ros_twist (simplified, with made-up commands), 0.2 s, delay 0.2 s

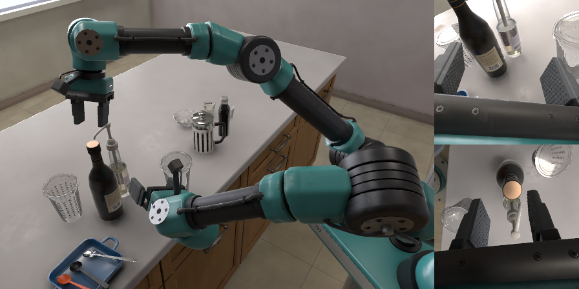R 737 -408 332, 20 24 -95, 86 -50 6, 47. L 637 -279 184, 23 -96 -15, -89 -14 -44, 94. Camera 740 334 783, -33 -72 -61, -91 41 1

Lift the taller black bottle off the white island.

right_twist: {linear: {x: 0.001, y: -0.004, z: -0.016}, angular: {x: -0.33, y: 0.30, z: 0.01}}
right_gripper: {position: 0.047}
left_twist: {linear: {x: 0.052, y: -0.029, z: -0.022}, angular: {x: -0.33, y: 0.55, z: 0.20}}
left_gripper: {position: 0.094}
